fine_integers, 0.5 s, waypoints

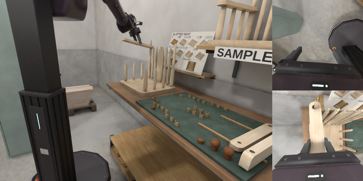R 683 -295 1127, 10 -38 -92, -71 -67 21, 45. L 188 270 758, -1 23 -97, -29 -93 -22, 110. Base. Camera -689 -571 1162, 93 19 -32, 21 -98 3
68305,-29548,112683,25870,-10565,3408,4538,18811,26962,75767,-28835,4287,613,11000,0,0,0

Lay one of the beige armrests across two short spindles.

66573,-29698,109453,25904,-11021,7064,3550,18751,26957,75792,-28833,4287,605,11000,6,9,1
